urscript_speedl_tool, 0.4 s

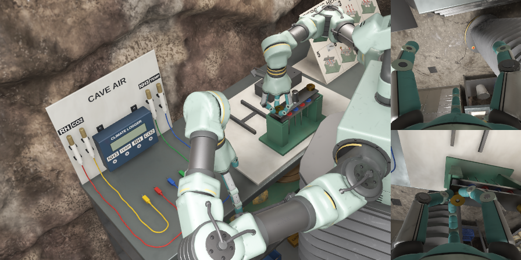R 136 992 1146, 0 100 0, 95 0 32, 18, tips 0 -14 144, 16 6 145, -21 3 145. L -58 814 684, 0 100 0, 50 0 86, 142, tips 0 82 147, 71 -41 147, -71 -41 147. Base. Camera 1159, -10 67 73, 99 14 0

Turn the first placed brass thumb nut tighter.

speedl(in_tool([-0.001, 0.000, -0.001, 0.01, 0.01, 0.95]), a=5) # right
rq_move(248) # right
set_thumb([0.000, -0.003, 0.002]) # right
set_index([-0.006, 0.005, -0.003]) # right
set_middle([-0.002, 0.002, 0.002]) # right
speedl(in_tool([0.000, -0.002, 0.000, 0.00, 0.00, 0.00]), a=5) # left
rq_move(0) # left
set_thumb([0.000, 0.000, 0.000]) # left
set_index([0.000, 0.000, 0.000]) # left
set_middle([0.000, 0.000, 0.000]) # left
set_base([0.000, 0.000, 0.000])
